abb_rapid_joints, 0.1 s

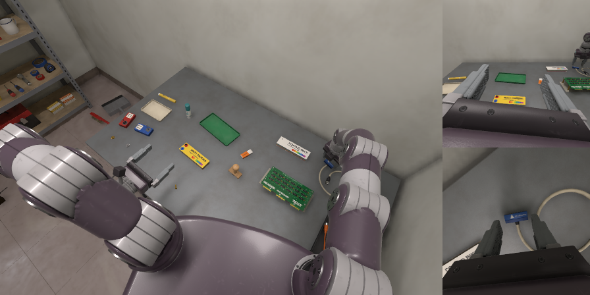R joints 13 96 -10 52 -16 31 -135, 612 -350 48, 17 -19 -97, -71 -71 2, 54. L joints 76 45 44 110 -97 -83 150, 319 314 278, 92 -38 -7, -39 -90 -19, 94. Torso joints 857. Base. Camera 10 18 919, 52 13 -84, 25 -97 0
T_ROB_R: MoveAbsJ [13.1,96.0,-10.3,51.8,-16.1,31.4,-135.3], vmax, fine, tool0;
T_ROB_R: g_MoveTo 53.6;
T_ROB_L: MoveAbsJ [76.2,44.7,44.0,110.4,-96.9,-83.4,150.0], vmax, fine, tool0;
T_ROB_L: g_MoveTo 94.0;
Set_torso [857.0];
Set_base [0.0,0.0,0.0];

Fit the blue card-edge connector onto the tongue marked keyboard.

T_ROB_R: MoveAbsJ [13.3,101.5,-11.0,44.9,-15.2,33.1,-136.7], vmax, fine, tool0;
T_ROB_L: MoveAbsJ [76.3,44.7,44.0,110.3,-96.9,-83.4,149.9], vmax, fine, tool0;
Set_base [0.2,0.1,0.0];
